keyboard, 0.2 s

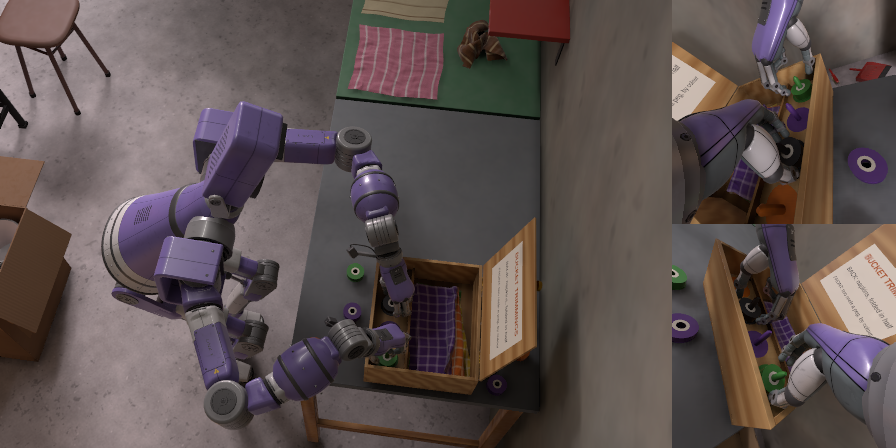R 112 1696 596, 10 98 -15, 84 0 55, 49, tips 15 15 125, 24 78 125, 7 79 125, -10 40 65. L 131 1715 738, 0 100 0, -45 0 89, 49, tips 15 -15 124, 24 -78 125, 6 -78 126, -10 -40 66. Base. Camera 2583, -1 87 49, 100 1 0

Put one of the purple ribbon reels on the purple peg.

R> r6 L> r7
